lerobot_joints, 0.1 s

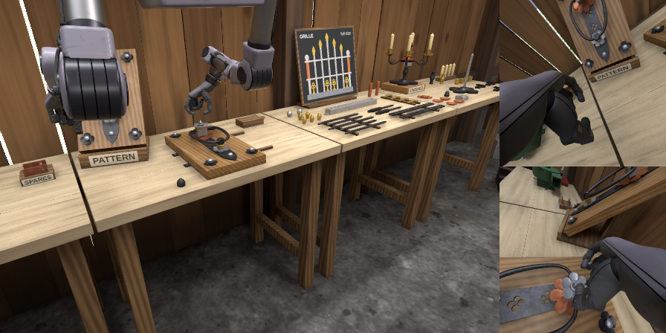R joints 10 0 90 36 -89 -50, 449 -152 954, -20 11 -97, 53 85 -1, 17, tips 16 24 109, 23 69 110, 5 44 73, -11 40 66, -27 38 59. L joints -44 8 140 -3 -59 14, 245 299 1033, 0 0 -100, -99 -10 0, 18, tips 16 -23 109, 23 -69 110, 5 -43 74, -11 -40 66, -27 -38 59. Torso joints 663. Base. Camera -744 327 1323, 78 -46 -43, -52 -85 -3
{"right_j1.pos": 10.0, "right_j2.pos": -0.4, "right_j3.pos": 90.4, "right_j4.pos": 36.5, "right_j5.pos": -89.3, "right_j6.pos": -49.9, "right_grip.pos": 18, "right_thumb_x.pos": 15.9, "right_thumb_y.pos": 23.7, "right_thumb_z.pos": 108.7, "right_index_x.pos": 22.9, "right_index_y.pos": 68.6, "right_index_z.pos": 109.9, "right_middle_x.pos": 5.0, "right_middle_y.pos": 43.7, "right_middle_z.pos": 73.4, "right_ring_x.pos": -11.3, "right_ring_y.pos": 39.9, "right_ring_z.pos": 65.5, "right_little_x.pos": -27.2, "right_little_y.pos": 38.0, "right_little_z.pos": 58.6, "left_j1.pos": -44.0, "left_j2.pos": 8.2, "left_j3.pos": 139.7, "left_j4.pos": -2.6, "left_j5.pos": -59.3, "left_j6.pos": 14.2, "left_grip.pos": 19, "left_thumb_x.pos": 15.9, "left_thumb_y.pos": -23.3, "left_thumb_z.pos": 108.6, "left_index_x.pos": 22.9, "left_index_y.pos": -68.7, "left_index_z.pos": 109.8, "left_middle_x.pos": 5.0, "left_middle_y.pos": -43.5, "left_middle_z.pos": 74.0, "left_ring_x.pos": -11.3, "left_ring_y.pos": -39.7, "left_ring_z.pos": 65.6, "left_little_x.pos": -27.1, "left_little_y.pos": -37.7, "left_little_z.pos": 59.0, "t1.pos": 663.3, "forward.pos": 0.0, "left.pos": 0.0, "turn_left.pos": 0.0}

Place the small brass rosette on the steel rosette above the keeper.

{"right_j1.pos": 10.1, "right_j2.pos": -0.3, "right_j3.pos": 90.4, "right_j4.pos": 36.6, "right_j5.pos": -89.3, "right_j6.pos": -49.9, "right_grip.pos": 17, "right_thumb_x.pos": 15.9, "right_thumb_y.pos": 24.7, "right_thumb_z.pos": 108.7, "right_index_x.pos": 23.2, "right_index_y.pos": 68.6, "right_index_z.pos": 109.8, "right_middle_x.pos": 5.0, "right_middle_y.pos": 43.8, "right_middle_z.pos": 73.8, "right_ring_x.pos": -11.6, "right_ring_y.pos": 39.9, "right_ring_z.pos": 65.1, "right_little_x.pos": -27.4, "right_little_y.pos": 37.9, "right_little_z.pos": 59.4, "left_j1.pos": -43.9, "left_j2.pos": 7.9, "left_j3.pos": 139.7, "left_j4.pos": -2.6, "left_j5.pos": -59.4, "left_j6.pos": 13.9, "left_grip.pos": 19, "left_thumb_x.pos": 16.0, "left_thumb_y.pos": -23.3, "left_thumb_z.pos": 108.6, "left_index_x.pos": 23.4, "left_index_y.pos": -68.7, "left_index_z.pos": 109.8, "left_middle_x.pos": 5.0, "left_middle_y.pos": -43.9, "left_middle_z.pos": 73.6, "left_ring_x.pos": -11.5, "left_ring_y.pos": -39.7, "left_ring_z.pos": 65.7, "left_little_x.pos": -27.4, "left_little_y.pos": -37.9, "left_little_z.pos": 58.9, "t1.pos": 663.3, "forward.pos": 0.2, "left.pos": -1.2, "turn_left.pos": 0.0}
